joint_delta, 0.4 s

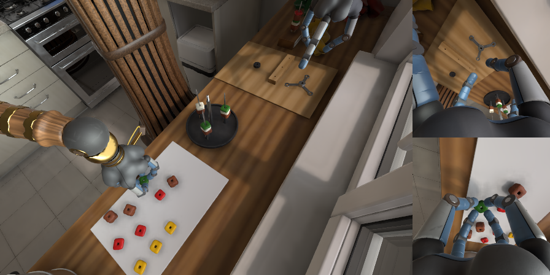R joints 70 63 -116 99 58 -72 58, 570 -372 52, 0 0 -100, 95 -31 0, 26, tips 0 -23 178, 22 0 178, 0 23 178, -24 0 178. L joints 57 83 -111 95 80 -69 -127, 675 366 199, 0 0 -100, 98 20 0, 36, tips 0 28 179, 146 0 157, 0 -28 179, -146 0 157. Torso joints 528. Camera 904 -294 637, -44 26 -86, 66 74 -11

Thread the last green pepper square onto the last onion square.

R475486520590474429657485t500506497i492500495m500491495r509500495 L500500500499500500500499t500500500i500500500m500500500r500500500
